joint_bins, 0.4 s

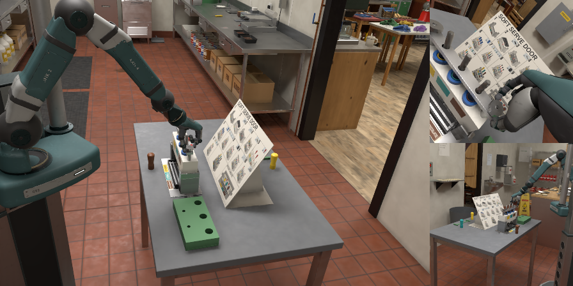R joints -69 25 119 -1 0, 241 500 1052, 0 0 -100, 37 93 0, 18, tips 7 23 125, 23 68 126, 7 44 71. Torso joints 748. Base. Camera 1001 -363 1714, -53 70 -49, 77 63 7

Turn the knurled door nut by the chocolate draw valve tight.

128 128 128 128 128 0 132 139 127 126 117 126 128 128 128 128 128 128 128
